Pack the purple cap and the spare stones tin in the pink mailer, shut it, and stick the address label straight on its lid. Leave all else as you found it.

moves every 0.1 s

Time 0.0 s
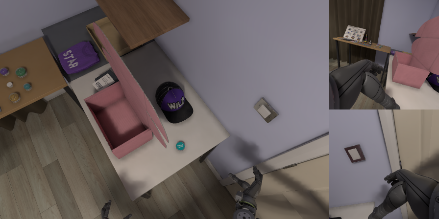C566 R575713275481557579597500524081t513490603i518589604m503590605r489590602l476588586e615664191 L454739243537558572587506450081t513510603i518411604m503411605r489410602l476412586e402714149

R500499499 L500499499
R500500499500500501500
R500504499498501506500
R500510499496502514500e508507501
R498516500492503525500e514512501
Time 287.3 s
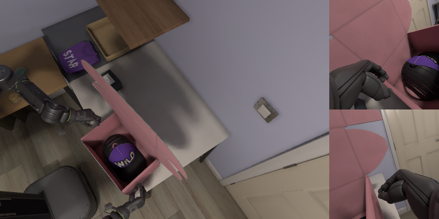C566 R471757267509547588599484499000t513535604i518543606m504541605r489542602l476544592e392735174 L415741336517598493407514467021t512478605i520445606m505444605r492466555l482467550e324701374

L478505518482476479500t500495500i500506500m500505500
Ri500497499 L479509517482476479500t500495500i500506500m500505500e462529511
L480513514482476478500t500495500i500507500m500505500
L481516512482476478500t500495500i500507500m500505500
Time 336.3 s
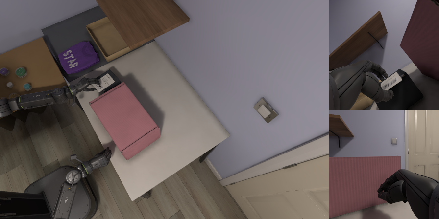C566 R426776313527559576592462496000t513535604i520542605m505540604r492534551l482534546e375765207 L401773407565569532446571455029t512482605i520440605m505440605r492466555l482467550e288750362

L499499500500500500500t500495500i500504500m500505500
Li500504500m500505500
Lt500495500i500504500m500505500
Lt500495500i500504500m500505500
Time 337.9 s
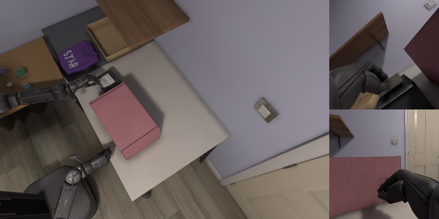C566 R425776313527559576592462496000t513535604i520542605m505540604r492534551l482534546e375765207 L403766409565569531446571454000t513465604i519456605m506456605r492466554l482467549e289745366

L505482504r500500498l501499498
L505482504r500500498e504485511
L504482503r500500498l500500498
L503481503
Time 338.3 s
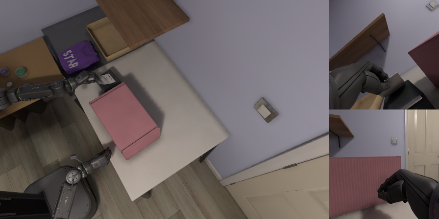C566 R426776313527559576592462496000t513535604i520542605m505540604r492534551l482534546e375765207 L405759410565569531446571454000t513465604i520456605m505457605r492466551l483466546e290740370

L503481503i498506498r500500498l500500498
L503481502
L502481501
L501481500r500499498l500499499
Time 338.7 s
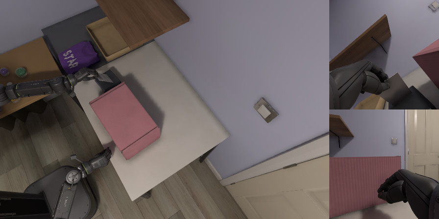C566 R426776313527559576592462496000t513535604i520542605m505540604r492534551l482534546e375765207 L406753412565569532446571454000t513465604i520456605m505457605r492466549l482466544e291736372

L501481499
L500481499
L499482499
L499487499r499499499l500499499
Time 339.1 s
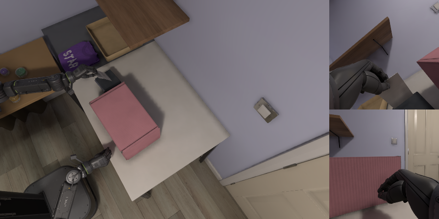C566 R425776313527559576592462496000t513535604i520542605m505540604r492534551l482534546e375765207 L406747412565569532446571454000t513465604i519456605m505457605r492466548l482465544e291733375

L500493499
hold
hold
L499499499
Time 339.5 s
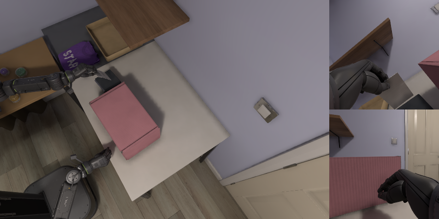C566 R426776313527559576592462496000t513535604i520542605m505540604r492534551l482534546e375765207 L406745412565569531446571454000t513465604i519456605m505457605r491465547l482464543e291732375

R499496499500499500500 L500497498
R499484498500497500500 L504487491501500498500
R499468497499495500500 L509474483502500497500
R500452497499493500500e529483492 L514463475504500495500
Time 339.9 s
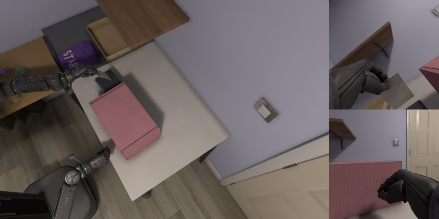C566 R425770313524560577593462500000t513535604i520542605m505540604r492534551l482534546e377764206 L408740409566567532448573455000t513465604i519456605m505457605r491465547l482464543e292732375

R501442498498491500500e538476494 L517459470504500495500
R506437502498488500500e545469497 L520459467504500494500
R514438506497487500500e548463501 L522460465504500495500
R527447513496485501500 L524466461503501495500
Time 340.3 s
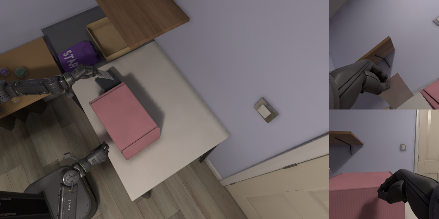C566 R428749314514562577592462514000t513535604i520542605m505540604r492534551l482534546e391754204 L416726397570561536453578459000t513465604i519456605m505457605r491465547l482464543e298731374

R538457520496484501500 L526473458503501497500e531500493
R547471527496485502500 L528482455502502498500e534502490
R553481531496486502500 L530489453e536504487
R556489533496487502500 L530495452501502500500e537506483
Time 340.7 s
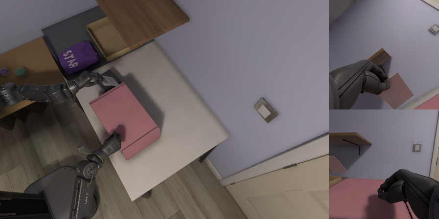C566 R444740324498567575588466533000t513535604i520542605m505540604r492534551l482534546e407739210 L426720382572559536454580461000t513465604i519456605m505457605r491465547l482464543e309732371

R556493533496488502500 L530499452e537506481
R553496531497491501500 L529502452500502501500
R549498529497493501500 L529504451500503501500
R541499524497495500500 L528505452500503501500
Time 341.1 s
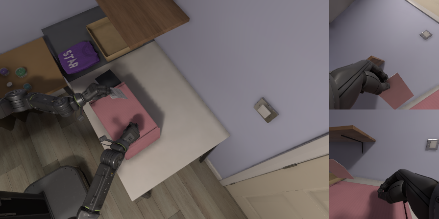C566 R462739335487569571584470545000t513535604i520542605m505540604r492534551l482534546e415724223 L436721365572560534452579463000t513465604i519456605m505457605r491465547l482464543e322734364

R531499518498497500500 L527505454500502502500
R518499510 L522504461e528500478
L517503469500501501500
R501501501 L510502481
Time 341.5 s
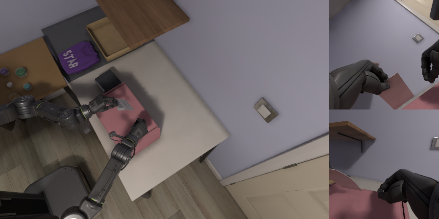C566 R469738338486570570583470547000t513535604i520542605m505540604r492534551l482534546e416718232 L444723352572561533450578464000t513465604i519456605m505457605r491465547l482464543e331735356

hold
L500499497
hold
Lt500487495i499505498m499507496r500499500
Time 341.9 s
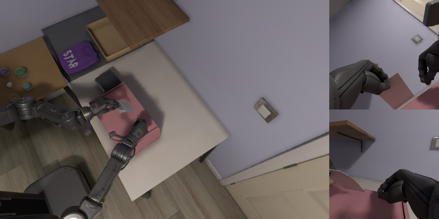C566 R469739338486570570583470546000t513535604i520542605m505540604r492534551l482534546e416719233 L445723350572561533450578464000t513465604i519456605m505457605r491465547l482464543e333735354

hold
hold
R497498500
L498500501
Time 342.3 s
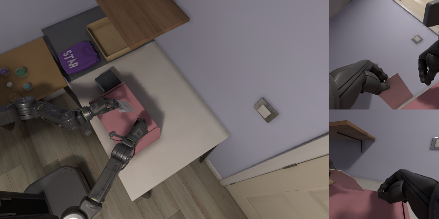C566 R469739338486570570583470546000t513535604i520542605m505540604r492534551l482534546e416719233 L445723350572561533450578464000t512465604i520456605m504457605r491464547l482464543e333735354

hold
hold
R498499499500499500500
hold
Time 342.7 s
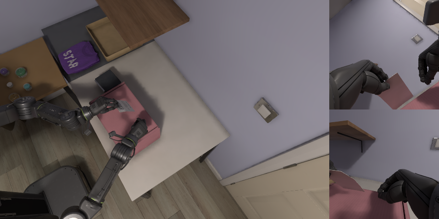C566 R468739338486570570583470547000t513535604i520542605m505540604r492534551l482534546e416718233 L445723351572561533450578464000t512465604i520456605m504457605r491464547l482464543e333735355

hold
L500505500499501501500
L501511501499502502500
L502515501500502502500
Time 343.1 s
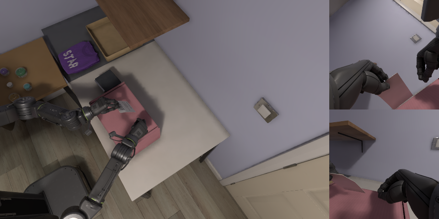C566 R468739338486570570583470547000t513535604i520542605m505540604r492534551l482534546e416718233 L445725351571563531448577464000t512465604i520456605m504457605r491464547l482464543e333735355

L502517501501502501500
L498517498502502498500
R497499501 L494517496503501495500
R493500508 L491515494504500495500
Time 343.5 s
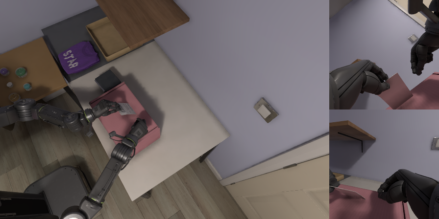C566 R468739338486570570583470547000t513535604i520542605m505540604r492534551l482534546e416718233 L445732350574560532450580467000t512465604i520456605m504457605r491464547l482464543e331739354

R488502516 L489514492503500496500
R484503522 L489513492502500497500
R483503524 L489513493502500498500e491509498
R482504525 L490514493e492507499
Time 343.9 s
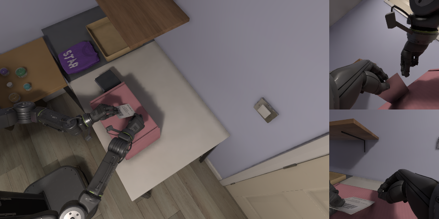C566 R464740346486570570583470547000t513535604i520542605m505540604r492534551l482534546e414719238 L442736348575556534452582469000t512465604i520456605m504457605r491464547l482464543e327743352

R482504524499501500500 L490514494
R480506520 L491515494
R478508515 L492515495
R476510510 L493516495
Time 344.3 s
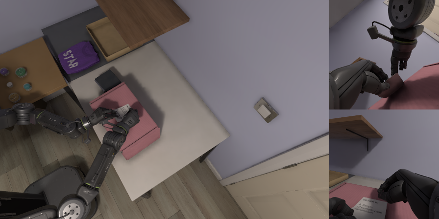C566 R457743353486571569583471547000t513535604i520542605m505540604r492534551l482534546e412720244 L439742346576556534452582469000t512465604i520456605m504457605r491464547l482464543e324746352

R478512505 L494515496
R484513502 L496510497t499488495i499506497m501507496
R491514500
R496511500
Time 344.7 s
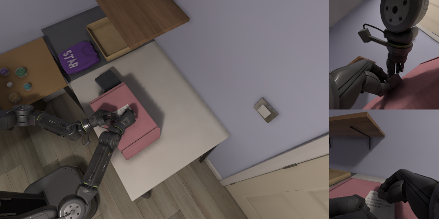C566 R453747354486571569583471547000t513535604i520542605m505540604r492534551l482534546e410725243 L438745345576556534452582469000t512466604i520457604m506457604r491464547l482464543e323748350

R498509499
hold
hold
hold
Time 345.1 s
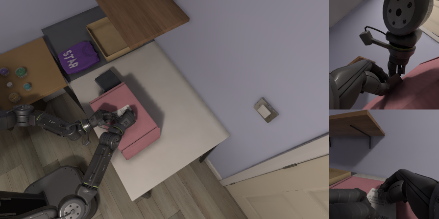C566 R452749354486571569583470547000t513535604i520542605m505541604r492534551l482534546e410726244 L438745345576556534452582469000t512466604i520457604m506458604r491464547l482464543e323748350

hold
hold
hold
Lt500487495i498505498m499506497
L500499500
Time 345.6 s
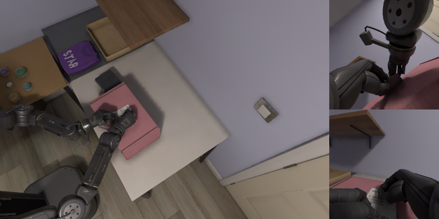C566 R452749354486571569583470547000t513535604i520542605m505540604r492534551l482534546e410726244 L438745345576556534452582469000t512466604i520457604m506458604r491464547l482464543e323748350

hold
hold
hold
Lt500493498i500503499m499503498
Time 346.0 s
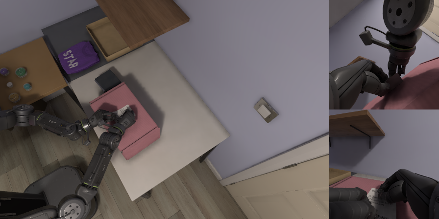C566 R452749354486571569583470547000t513535604i520542605m505540604r492534551l482534546e410726244 L438745345576556534452582469000t512466604i519457605m506457604r491464547l482464543e323748350

Lt500501500i501500500m500501500
Li500499500m500499500
Lt500502500i500498500m500498500
Lt500502500i499497500m500497500
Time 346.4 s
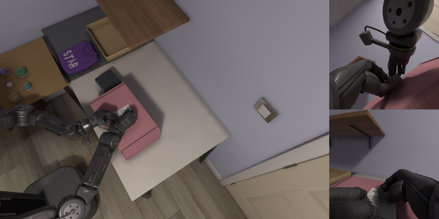C566 R452749354486571569583471547000t513535604i520542605m505540604r492534551l482534546e410726244 L438745345575556534452582469000t512467604i520456605m506456605r491464547l482464543e323748350

Lt500503500i500497500m500497500
Lt500506500i500495500m500493500r500501503l500502502
Lt500507500i500495501l500501502
Lt500507500m500495501r500502506l501502505
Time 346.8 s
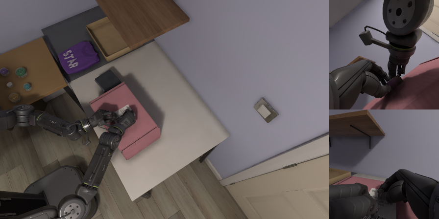C566 R452749354486571569583471547000t513535604i520542605m505540604r492534551l482534546e410726244 L438745345576556534452582469010t512473604i520451605m506450604r491465549l481466544e323748350

Ll501501503
Lt501503500i500499500r500500503
Lt501501500r500500502l500500501
L495499496t501500500r500500502l500500501
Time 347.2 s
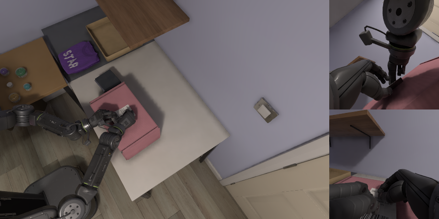C566 R452749354486571569583471547000t513535604i520542605m505540604r492534551l482534546e410726244 L438745345576556534452582469016t512477604i519449605m506448605r491466553l482467547e323748350

L487499491t500499500l500500501
L477498488t500498500l500500501
L469497490r500500501l500500501e479506508
L467494498t500498500l500500501e477502513
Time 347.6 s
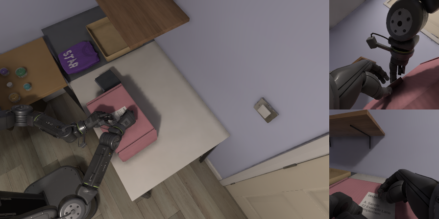C566 R453749354486571569583471547000t513535604i520542605m505539603r492534551l482534546e410726243 L433745343576556534452582469015t513476604i519448605m506448605r492466555l482467548e318750351

L469493509e475498517
L472491517l501500501e475495519
L473491522e474493520
R499500500 L474490523
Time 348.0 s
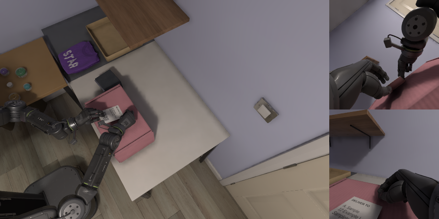C566 R452749354486571569583471547000t513535604i520542605m505540604r492534551l482534546e410726243 L422742347576556534452582469013t513474604i519448605m506448605r492466556l482467550e309749358

L474490524
L475490522
L476490521
L482493515
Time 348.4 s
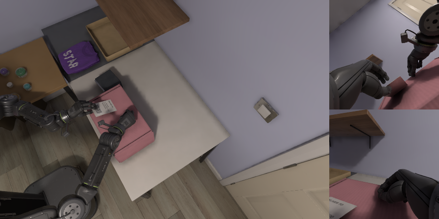C566 R452749354486571569583471547000t513535604i520542605m505540604r492534551l482534546e410726244 L413739355576556534452582469013t513474604i519448605m506448605r492466556l482467550e300746364

L490495509
L496498503
hold
hold
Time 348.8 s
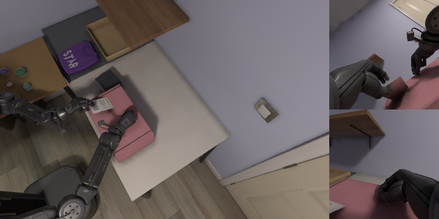C566 R452749354486571569583471547000t513535604i520542605m505540604r492534551l482534546e410726244 L410738358576556534452582469013t513474604i519448605m506448605r492466556l482467550e297745365

Lt499499500
R499497500 L501500498
R500493500 L504500496499500500500
R500488500 L506501494499500501500
R500485500t499505499e504490501 L508501492e511499498
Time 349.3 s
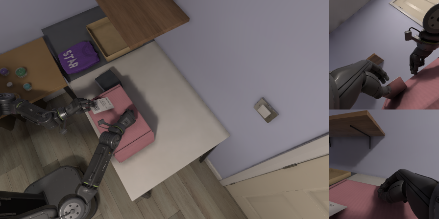C566 R453747355486571569583471547000t513535604i520542605m505540604r492534551l482534546e410725244 L412738357575557533452582469012t512473604i519448605m506448605r492466556l482467550e298745365

R500484499 L508501492499500502500
R500484500 L508501492t500501500
R500487500 L506501494t501501500
hold
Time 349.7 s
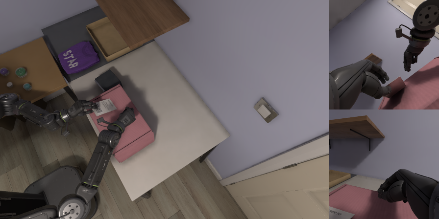C566 R453742355486571569583471547000t513535605i520543605m505540604r492534551l482534546e411722244 L415739354574558533451581468013t512474604i519448605m506448605r492466556l482467550e302745364

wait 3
Rl501499500
hold
R500499498
hold
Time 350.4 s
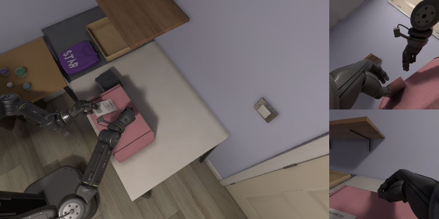C566 R453742355486571569583471547000t513535605i520543605m505541604r492534551l482533546e411722244 L415739354574558533451581468013t513474604i519448605m506448605r492466556l482467550e302745364

hold
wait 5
Lt499500500
hold
hold
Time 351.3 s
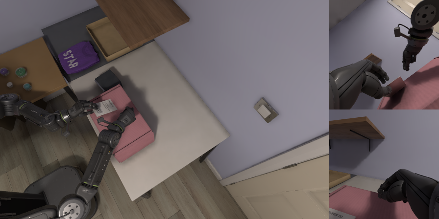C566 R454742355486571569583471547000t513535605i520543605m505541604r492534551l482533546e411721244 L415739354574558533451581468013t513474604i519448605m506448605r492466556l482467550e302745364

hold
R497500498500494499500 L508494494
R495500497499488497500 L516489489500501499500
R495499496499484497500 L524489484501501499500
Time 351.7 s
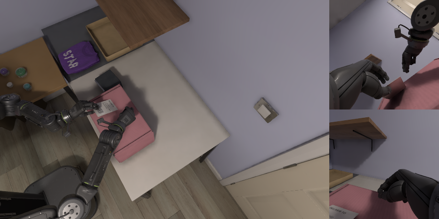C566 R453742355483572568580470552000t513535605i520543605m505541604r492534551l482533546e412720243 L417738353575558532451581468013t512474604i519448605m506448605r492466556l482467550e305745363

R495499495499483497500 L527492483501501499500t501499501
R494498495500483497500 L528495482501501499500
R493498496500483496500 L527498483e529499486
R492498496500483496500 L524503484500501500500
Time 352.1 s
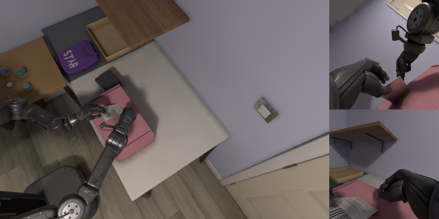C566 R451742353473573563567468567000t513535605i520543605m505541604r492534551l482533546e412719244 L427736347575557532451582469013t513474605i519448605m506448605r492466556l482467550e315746358

R493498497499484497500t500504498 L520508486499501501500t500500499
R494498498500489498500 L512510490498501503500
R495499499500494499500 L504510495497500504500t500501499
R495503500t500505498 L499508497497500505500
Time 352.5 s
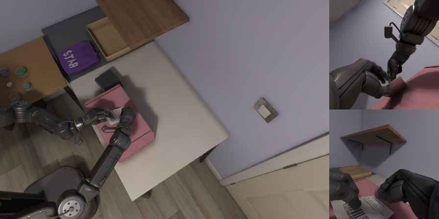C566 R449742353466574558555466576000t513535604i520543605m505540604r492534551l482533546e411720247 L433739343574560530449580468013t513473604i519448605m506448605r492466556l482467550e320746354

R494507501 L497508499496500506500
R493509502 L497508499496500507500
R494508502 L497508499496500507500
hold
